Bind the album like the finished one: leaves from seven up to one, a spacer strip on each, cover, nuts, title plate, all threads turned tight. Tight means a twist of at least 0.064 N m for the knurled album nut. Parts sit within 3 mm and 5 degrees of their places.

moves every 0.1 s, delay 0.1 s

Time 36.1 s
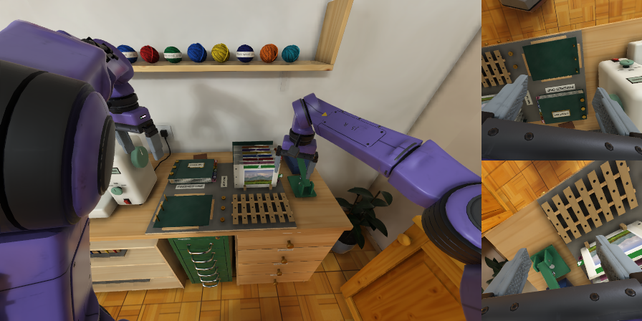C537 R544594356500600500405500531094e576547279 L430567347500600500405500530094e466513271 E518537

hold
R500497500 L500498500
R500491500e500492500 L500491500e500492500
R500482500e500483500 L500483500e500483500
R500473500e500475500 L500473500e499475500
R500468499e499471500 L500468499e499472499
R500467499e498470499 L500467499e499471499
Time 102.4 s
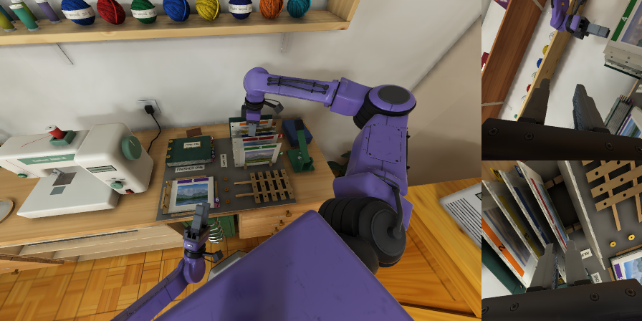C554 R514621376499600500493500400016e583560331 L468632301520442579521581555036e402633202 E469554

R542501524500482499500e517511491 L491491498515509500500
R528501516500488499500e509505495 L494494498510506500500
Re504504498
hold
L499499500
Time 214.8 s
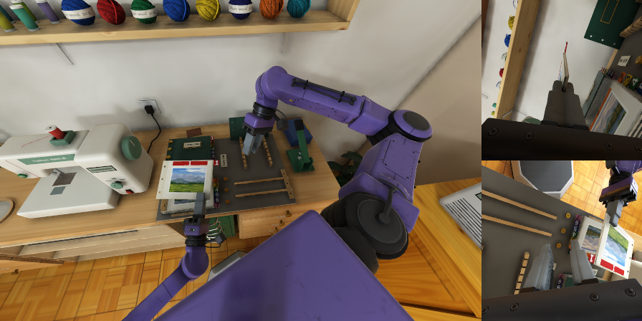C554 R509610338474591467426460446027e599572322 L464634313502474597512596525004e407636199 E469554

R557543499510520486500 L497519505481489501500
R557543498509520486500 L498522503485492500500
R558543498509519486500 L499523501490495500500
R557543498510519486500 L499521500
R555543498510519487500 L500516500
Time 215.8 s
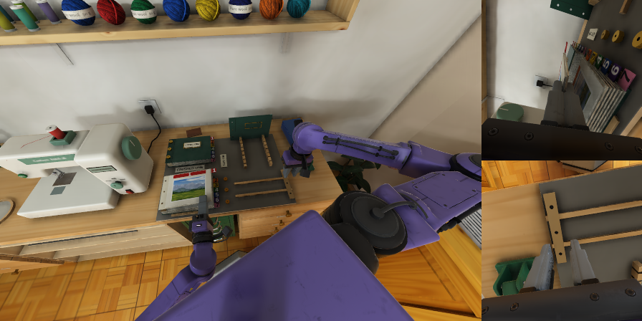C554 R550646338498600499401498485027e618573291 L463646315487500599509600501004e415640197 E469554

R502519500
hold
hold
hold
hold
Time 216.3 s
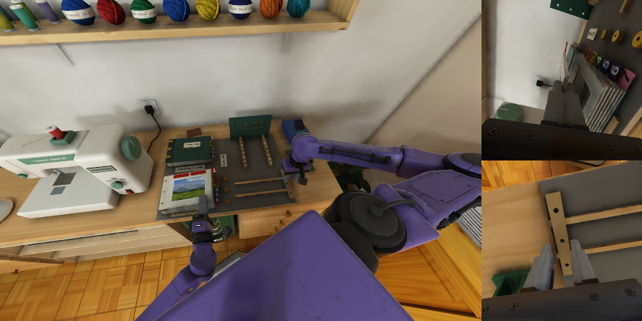C554 R552655337500600500401500487027e618574292 L464646314487500599509600501004e416640197 E469554

R500505499
R500510499
R499517499
R499521500
R499519500
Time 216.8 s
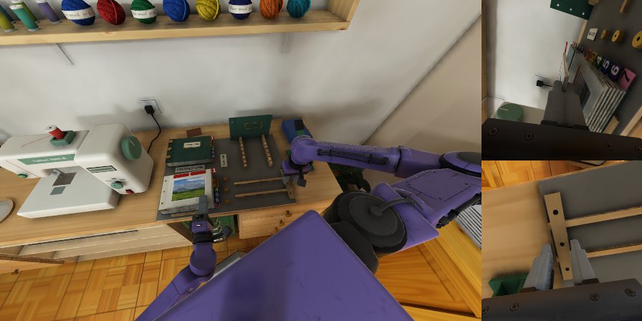C554 R552658337500600500401500487027e618574293 L464646314487500599509600501004e416640197 E469554

R500514500
hold
hold
hold
hold
R500500500500500500485
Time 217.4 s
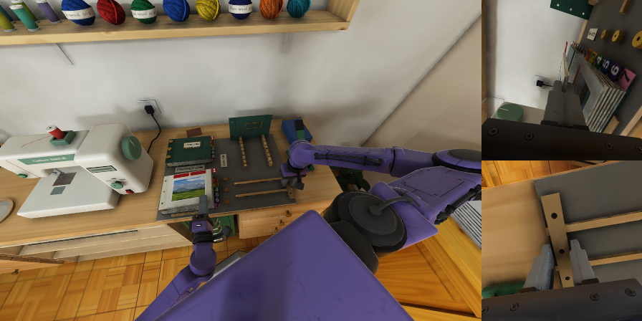C554 R552663337500600500401500487027e617574296 L464646314487500599509600501004e416640197 E469554

hold
hold
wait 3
R500494500
R500486500
R500470500
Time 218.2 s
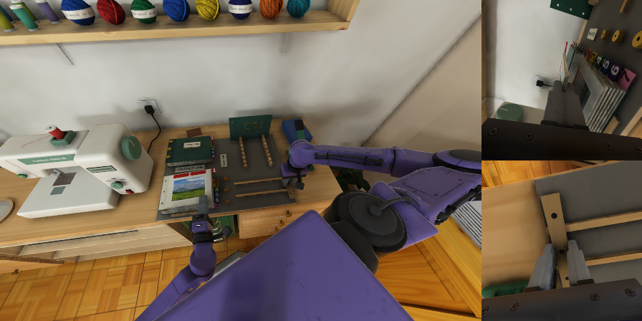C554 R552662337500600500401500487020e617574295 L464646314487500599509600501004e416640197 E469554

R500455500e505494485 Le501500500
R499441499
R498435499
R492437498
R481446497
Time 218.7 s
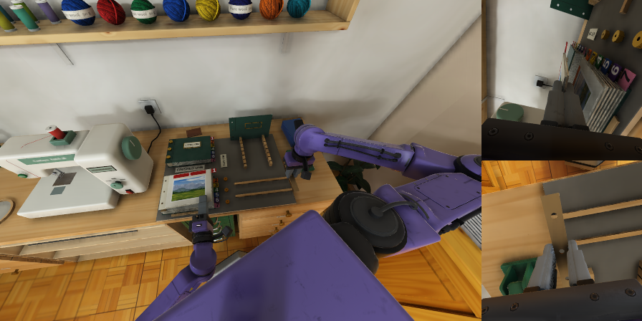C554 R552642337500600500401500487020e619573290 L463646315487500599509600501004e416640197 E469554

R463464494
R446480492
R434492490
R428498489
R427500489
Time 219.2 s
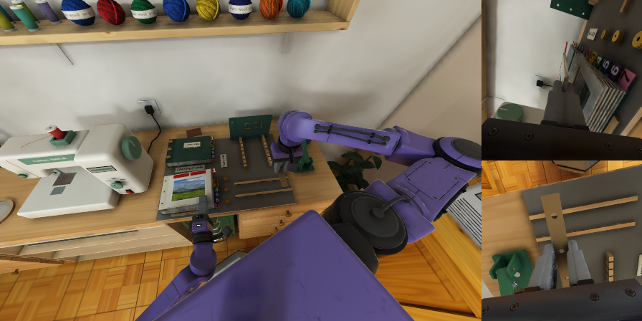C554 R534631335500600500401500487020e614573302 L464647314487500599509600501004e416640197 E469554

R426501488
R425501488
R425502488e430507553
R425503488e427506546
R426504488e426508537
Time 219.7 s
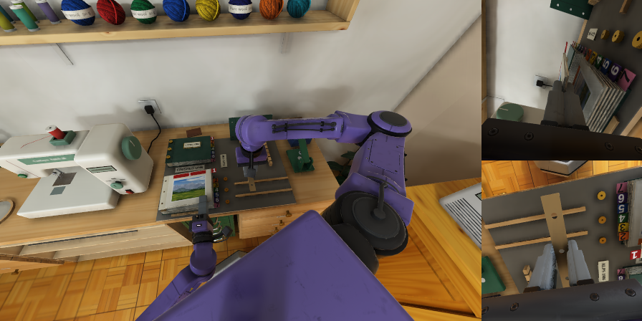C554 R505631331501600500401501487020e592575328 L464646314487500599509600501004e416640197 E469554

R426507488e425507530 Le499499500
R427511488e424507522
R427515489e424509515
R428516489e425511508
R428517489e427510502
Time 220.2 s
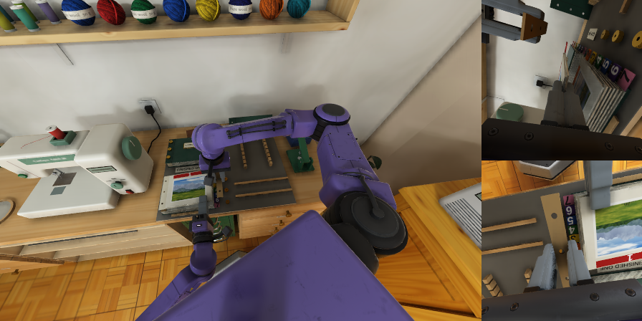C554 R476635326501600500401501487020e562578340 L464647314487500599509600501004e416640197 E469554

R428517489e428510496
R428518489e430513490
R430517490e433512485
R441515491e445510484
R454512493e458508485
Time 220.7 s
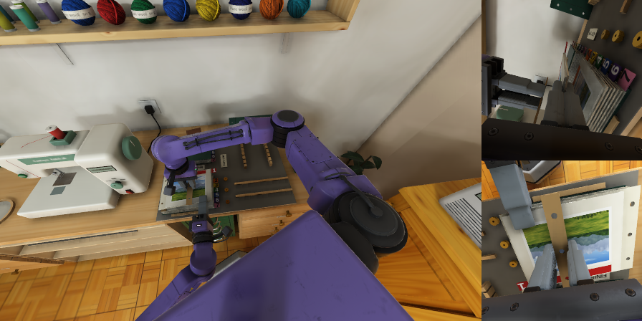C554 R448641322501600499401501487020e533582339 L464647314487500599509600501004e416640197 E469554

R472508496
hold
R495502501
hold
hold
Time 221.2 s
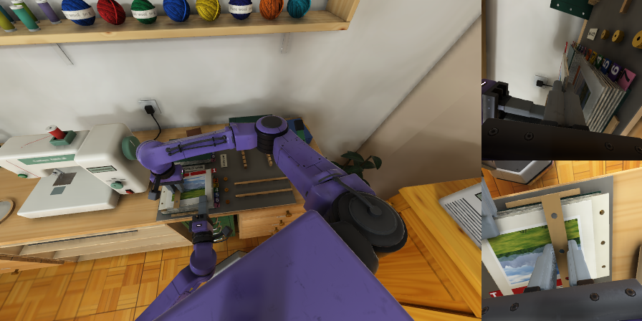C554 R439644321500600500401500487020e521584335 L464647314487500599509600501004e416640197 E469554

hold
L499501501
L499503501
L499506502
L500509501
L500511501
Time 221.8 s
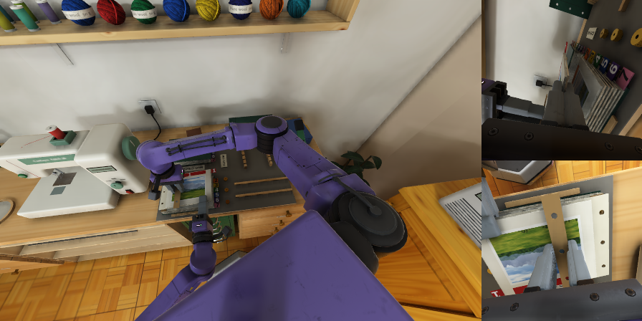C554 R439644321500600500401500487020e521584335 L463648315487500599509600501004e416640197 E469554

L500511500
L500509500
L500506500
hold
L500502500
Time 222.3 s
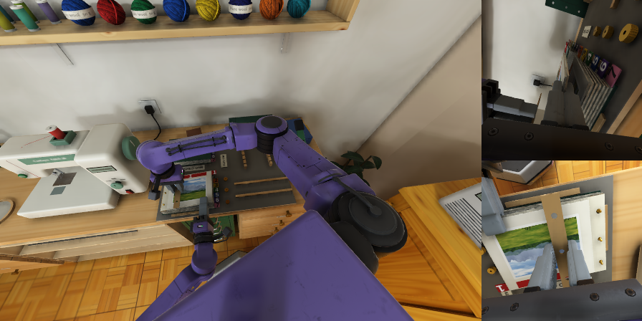C554 R439644321500600500401500487020e521584335 L463651315487500599509600501004e416640197 E469554

hold
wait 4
L500501500
L500501500500500500510
hold
hold
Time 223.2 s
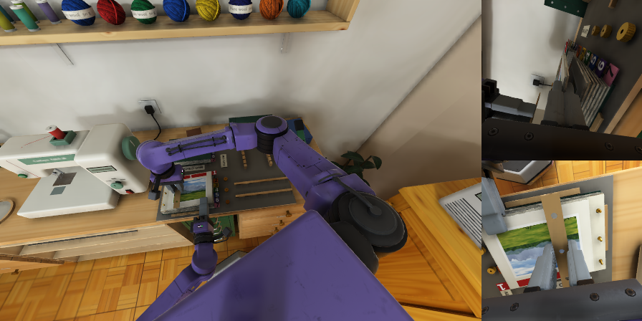C554 R439644321500600500401500487020e521584335 L463652315487500599509600501011e416640197 E469554

hold
L501499500
L506499499
L512499499
L523500498
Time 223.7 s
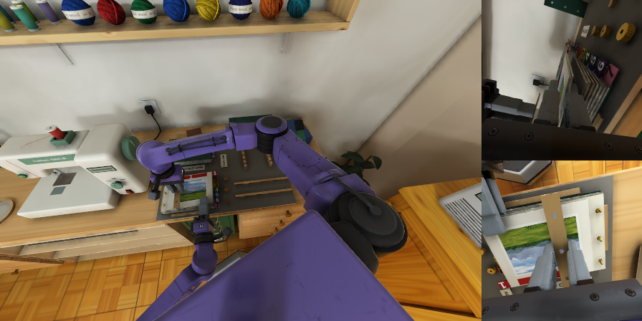C554 R439644321500600500401500487020e521584335 L464652315487500599509600501014e416640198 E469554

L532500496
L536500492
L536499486
L530497477
L522496471
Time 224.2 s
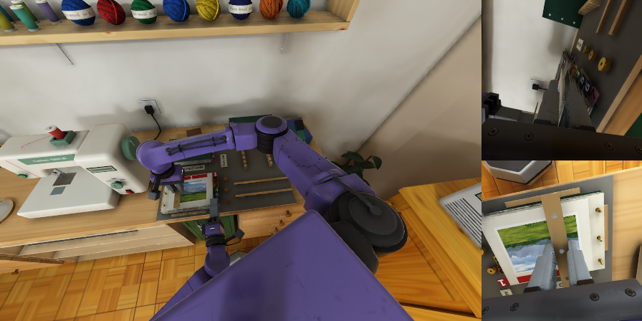C554 R439644321500600500401500487020e521584335 L475652313487500599509600501014e424643198 E469554

L513497475
L506498484
hold
hold
hold
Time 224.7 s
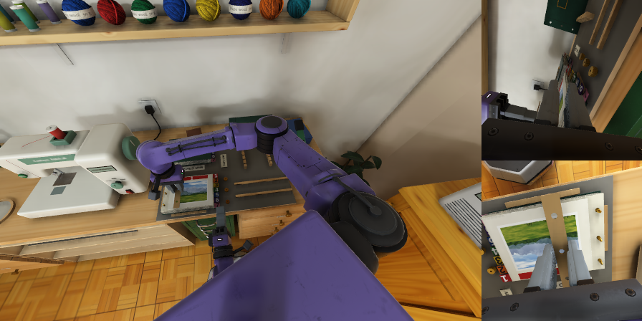C554 R439644321500600500401500487020e521584335 L480651305487500599509600501014e426643194 E469554

hold
R492501501
R483503501
R470506502
R460508503e465507479
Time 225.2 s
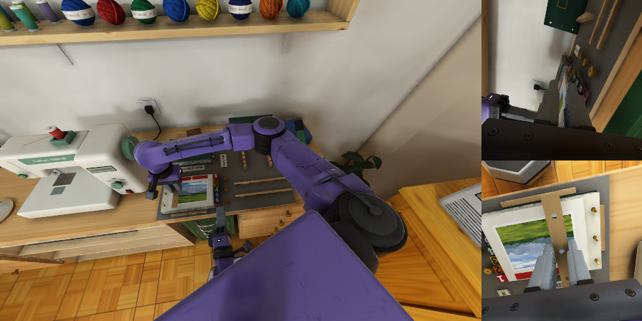C554 R436645321500600500401500487020e519584334 L480651304487500599509600501014e425643194 E469554

R459511503 L500500500
R465513502
R477516502
R487517501
R495517501
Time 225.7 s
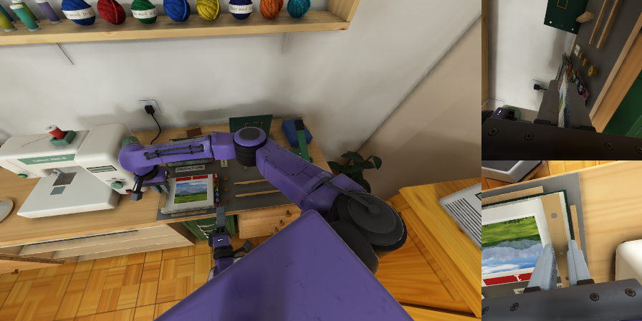C554 R423649322500600500401500487020e507587326 L481651305487500599509600501014e426643194 E469554

R498516500
R500513500
R500510500
R500506500e499507498
hold
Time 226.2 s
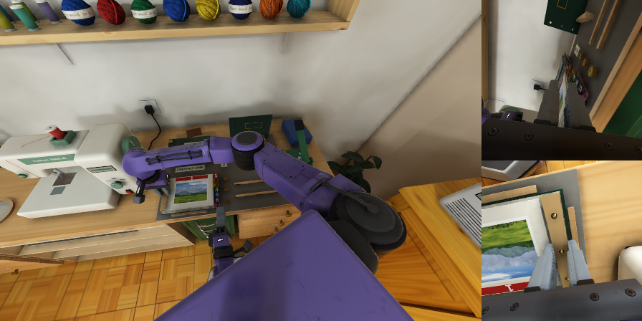C554 R422655322500600500401500487020e505589324 L481651305487500599509600501014e426643194 E469554

hold
hold
hold
R500500500500501500510
R500500500500501500508
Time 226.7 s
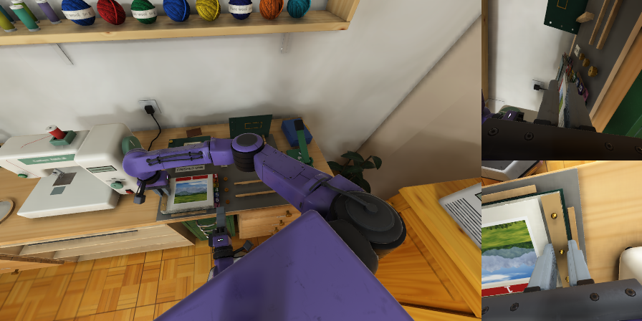C554 R422656322500600500401500487022e505590324 L481651305487500599509600501014e426643194 E469554

hold
R500500500500500500500
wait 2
R500499500
R501492500
R503483503500498500488
R513474511500494500500
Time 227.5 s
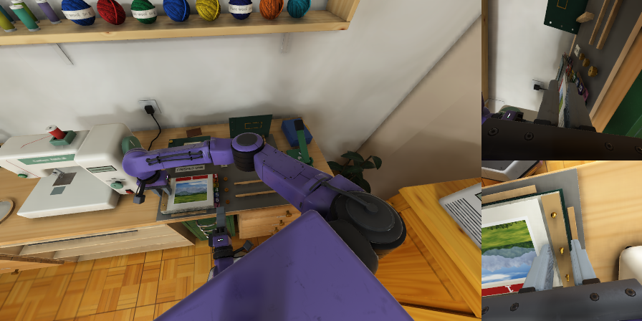C554 R422654322500600500401500487024e505590324 L481651305487500599509600501014e426643194 E469554

R524468521500489500500e525487521
R536466531500485500500e537487527
R544467538500481500500e546488528
R550468542500479500500e548491526
R552468544500477500500e550491523 L500499500501500500522
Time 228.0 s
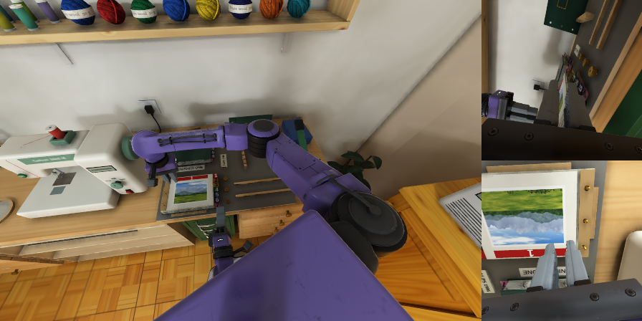C554 R433642332499600500405499470016e515585332 L481651305487500599509600501014e426643194 E469554

R552469545500477499500e550490519 L497494499504502500500
R552470545500477499500e548491515 L494488497507504500500
R552470545500477499500e545490512 L489477495512507500500
R552469545500477499500e544490509 L485469493516509500500
R553469545500477499500e544492506 L483466492520511500500
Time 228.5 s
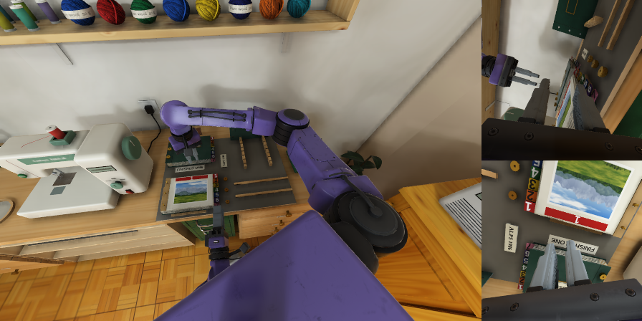C554 R453630350499600500418500442016e535581339 L478646304492492599510599509036e421642194 E469554

R553471545500477499500e540492504 L483468493521512500500
R554476547500477500500e539495502 L484475495522513500500
R555483547500476500500e537500500 L485481497522513499500
R556490548500476500500e536503498 L486485499523513499500
R557496549500475499500e531506497 L486487499523514499500
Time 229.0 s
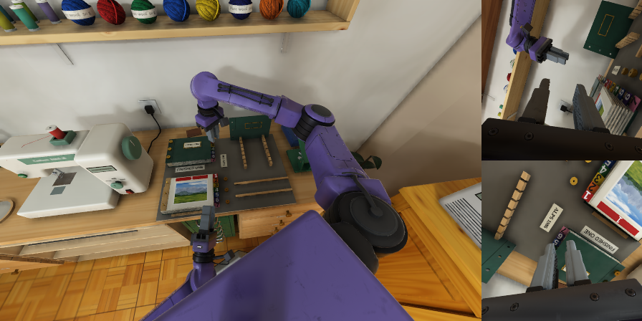C554 R477620370499600500444500417016e555579341 L471635301509461592514592538036e405635198 E469554

R557499549500475499500e528506496 L487488498523514500500
R558501549500475499500e524507496 L486489498522514500500
R558501549500475500500e521506496 L487489497521513500500
R558501549501475500500e518506496 L488490498520512499500
R557501549501475500500e513504497 L491492498515509499500
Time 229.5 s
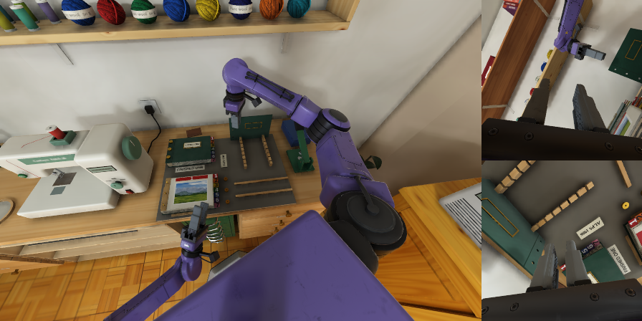C554 R497620387500600499471499404016e563582340 L466631301523438575523578558036e400632204 E469554

R557502549501475500500e508503498 L494495499510506499500
R555501547501475500500
R552501544501477500500 L499498500503501500500
R541501534501482499500
R528501524501488499500
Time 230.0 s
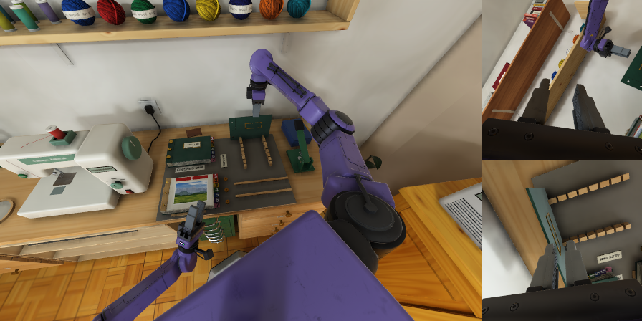C554 R519620406499600499504499400016e566582339 L464629300527429565528571565036e399631208 E469554

R515500513501493499500
L499500499
hold
hold
R500500500500500500500
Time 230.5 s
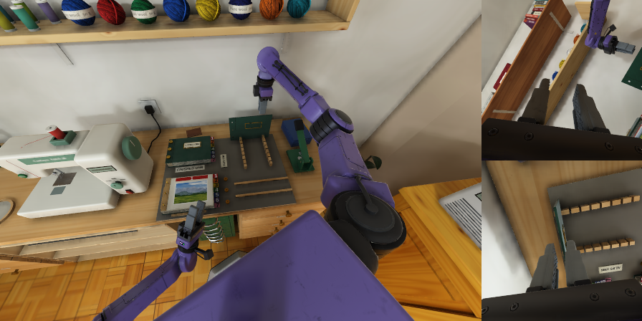C554 R525620411500600500513500401016e565582339 L464629300527429565527571565036e400631208 E469554

hold
R500501500
R499505500
R499512500
R500521500
R500526500
R500524500
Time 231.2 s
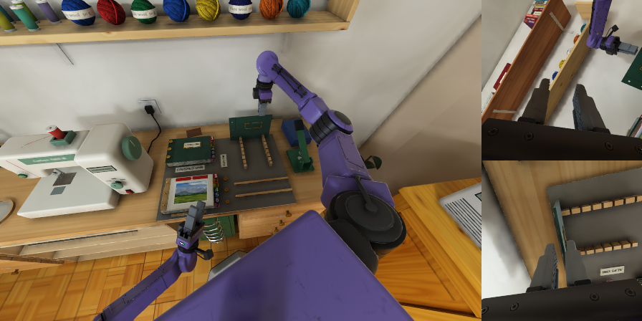C554 R525625411500600500513500401016e565583339 L464629300527429565527571565036e400631208 E469554

R500517499
R500509499
hold
R500502500
hold
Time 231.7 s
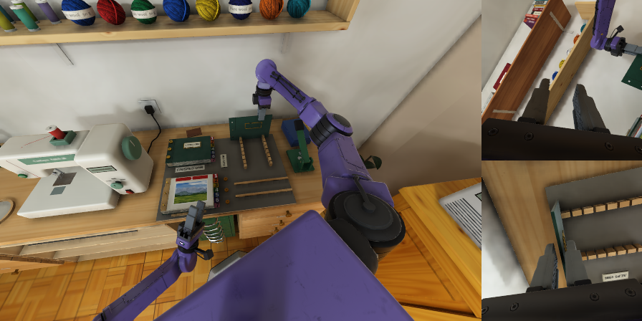C554 R524630411500600500513500401016e566585338 L464629300527429565527571565036e400631208 E469554

hold
R500500500500500500484
hold
hold
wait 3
R500492500
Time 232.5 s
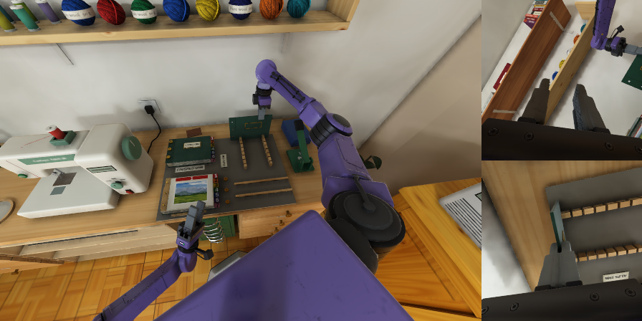C554 R525630411500600500513500401003e566585338 L464629300527429565527571565036e400631208 E469554

R499484499
R495472497
R488464491498501501500
R478464477494504501500
R469471461489506502500e498489501
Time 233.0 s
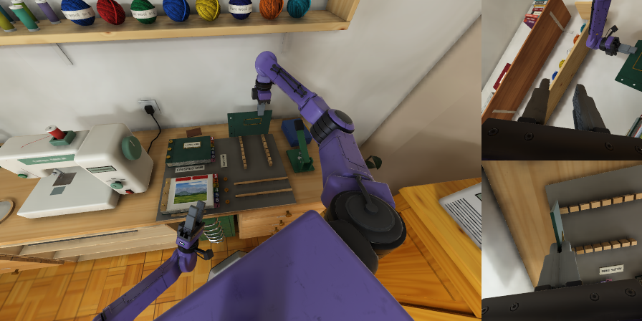C554 R522622409500600499512499401003e566582339 L464629300527429565527571565036e399631208 E469554

R463478448486509502500e500492501
R461484439483510502500
R460485435482511502500
R460487433481511502500
R460487432480512503500e503491500
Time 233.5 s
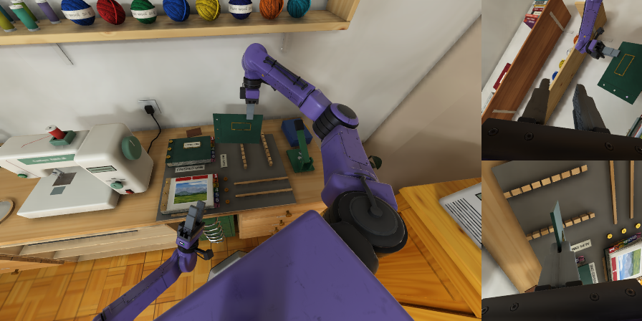C554 R508614388496598481500481402003e566577339 L464629300527429565527571565036e399631208 E469554

R459487432480512503500e501496500
R459487432480512503500e501497500
R459486432480511503500e500498500
R459485432481511502500e498502500
R458485432481512502500
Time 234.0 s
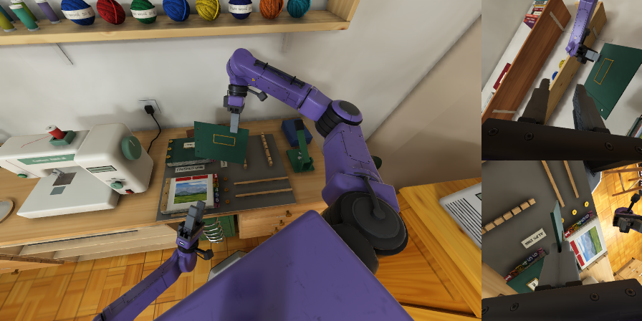C554 R492609362487590458487456411003e567575339 L464629300527429565527571565036e400631208 E469554

R458485433481512502500
R458485434480512503500
R461486438482511503500e494508501
R465487445484510503500e494509501 L501498501
R475491461488507502500e494508501 L503493506
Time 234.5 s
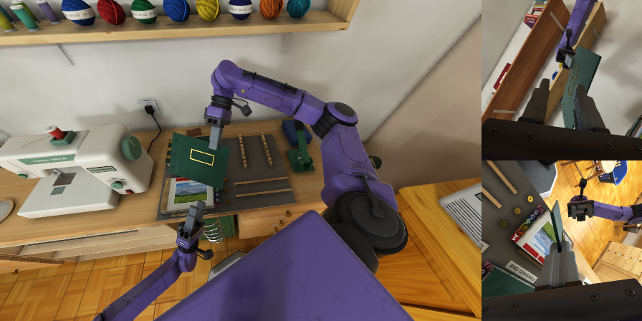C554 R475604336477577440475436428003e565576339 L464630300527429565527571565036e400631208 E469554

R485494476 L505486512
R493497489496502501500 L507481518
L508479520
R499499498 L507482516
L505488510
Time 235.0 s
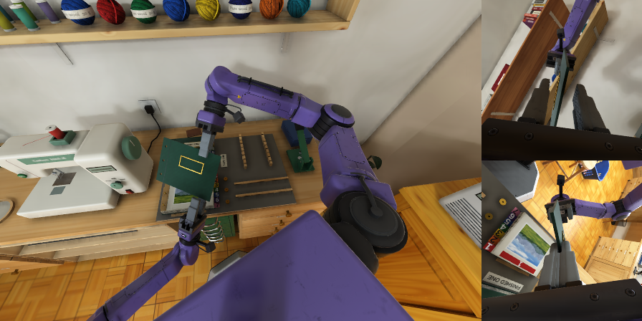C554 R470601328473571435473430434003e564578340 L467623306527429565527570565036e400631211 E469554

hold
hold
hold
hold
L500500500500500500464
R500500500
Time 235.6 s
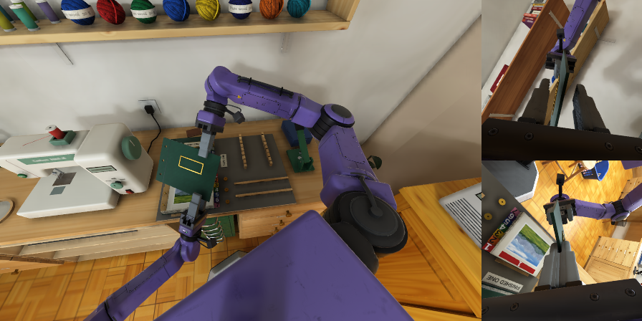C554 R470601328473571435473429435003e564578340 L467621308527429565527571565036e400631213 E469554

hold
hold
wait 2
R500500500500500500527
hold
hold
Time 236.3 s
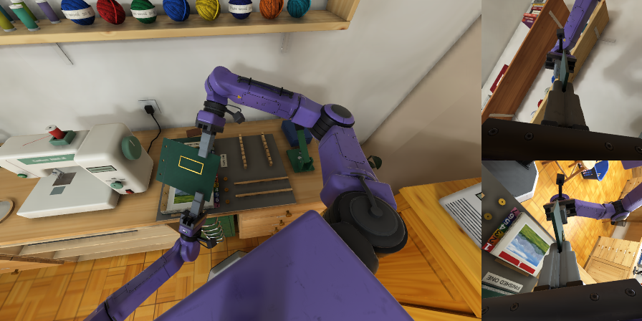C554 R470601328473571435473429435020e564578340 L467621308527429565527571565003e400631213 E469554

hold
R501497502
R503492506 L500500499
R505486512 L499503498499500500500
R508481517 L498507496498499500500
R507481517 L497510497494496500500
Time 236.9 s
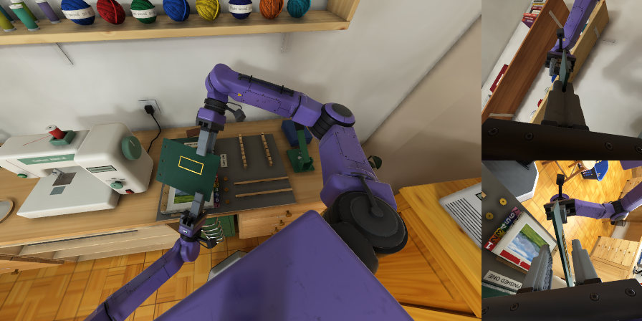C554 R471600330473571435473429435030e564577340 L467622307527429565527571565003e400631213 E469554

R506486513 L497512500489493500500
R503492507501500500500 L497514504484490501500
R502497503502500499500 L498515506480489501500
R504500502507500497500 L498515507478488501500
R506502501513500495500e503494499 L498515508478488500500
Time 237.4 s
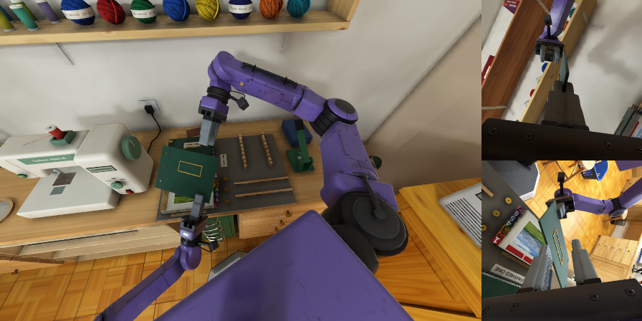C554 R473594335473571435473430434030e564574340 L466627308520441578522581555003e400632207 E469554

R509506501518500493496e504493499 L498515508478488500500e507504487
R510513500521500491500 L498516507478488501500e515509482
R511527498522500491500 L498516507478487501500e518511482
R511544495522500491500 L498516506478487501500e522512483
R512559493521500491500 L497516506478487501500e523512487
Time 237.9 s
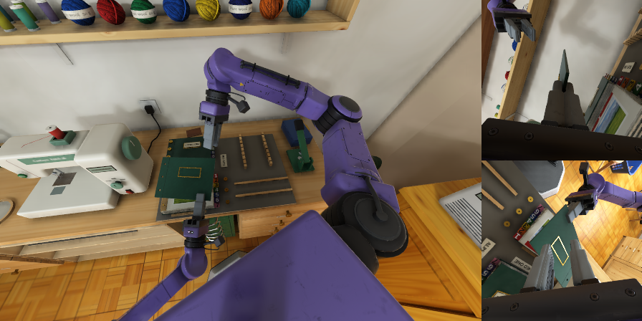C554 R476598335480586453467449421026e565572339 L465633311505469595514594531003e405634200 E469554

R512568492521500491500 L497516505478488501500
R512572491521500491500 L498518505481489501500
R512573491521500491500e502521498 L498521503486492501500
R511572491520500492500e499524498 L499522502491495501500
R510571492519500493500e497526498 L499521500
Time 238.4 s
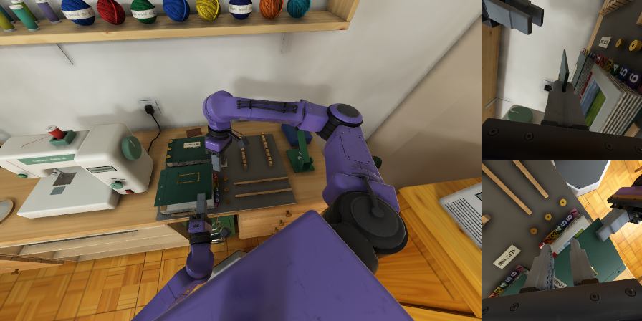C554 R481625332492598480462479410026e568578339 L464640313490496599510599505003e413639196 E469554

R508568493515499495500e496527497 L500516500498499500500
R506563495510499496500e496528496
R503551497 L500504500
R502536499
R501521500501500500500
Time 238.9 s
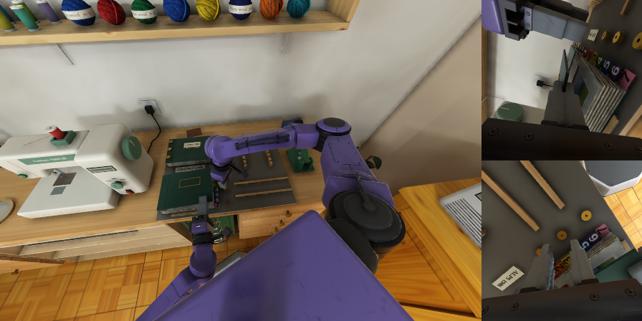C554 R484651330500600499462499408026e567589337 L464646314487500599510599501003e415640196 E469554

hold
hold
hold
hold
R500505499
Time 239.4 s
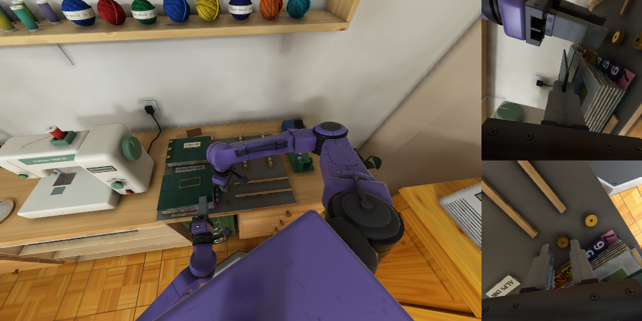C554 R484656330500600500462500408026e567591337 L464646314487500599510599501003e415640196 E469554

R500511498
R499518498
R499521498
R500518499
R500513499
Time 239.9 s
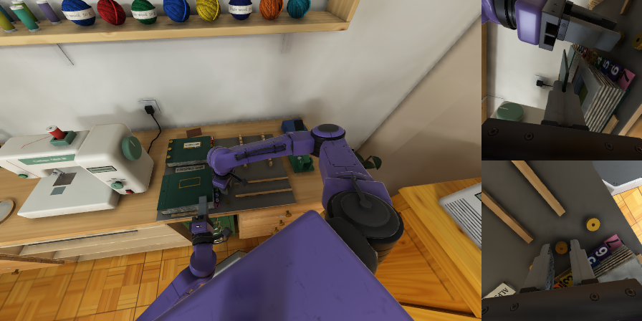C554 R484663329500600499462500408026e566593337 L464646314487500599510599501003e415640196 E469554

hold
hold
hold
hold
R500500500500500500483
hold
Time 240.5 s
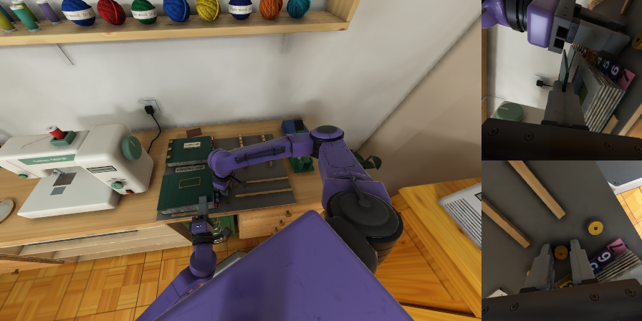C554 R484664329500600500462500408026e566594336 L464646314487500599510599501003e415640196 E469554

hold
hold
hold
R500500500500500500494
hold
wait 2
